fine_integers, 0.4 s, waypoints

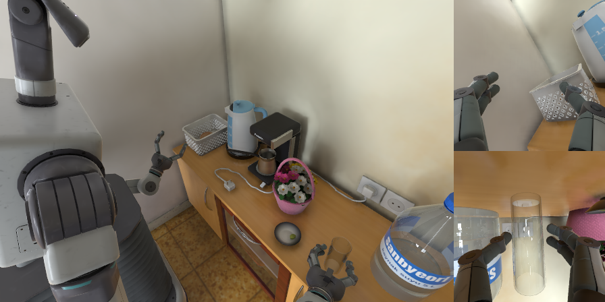R 624 -504 64, 90 26 -35, -28 96 0, 57, tips 0 -38 145, 12 36 146, -12 36 146. L 510 271 124, 83 38 42, 56 -66 -50, 100, tips 0 59 145, 12 -58 147, -12 -58 147. Camera 220 -609 775, 42 64 -64, 79 -61 -8
62382,-50401,6383,-2725,19139,1887,5675,0,-3787,14545,1151,3591,14631,-1152,3606,14636,51024,27052,12421,-13550,1082,-18520,9983,0,5913,14539,1151,-5780,14682,-1152,-5780,14682

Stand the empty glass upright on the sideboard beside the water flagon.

60005,-51050,6947,-2724,19138,1889,7415,0,-4755,14545,1152,4665,14632,-1151,4630,14637,51022,27072,12420,-13562,1066,-18526,9978,0,5876,14530,1152,-5786,14599,-1152,-5786,14599
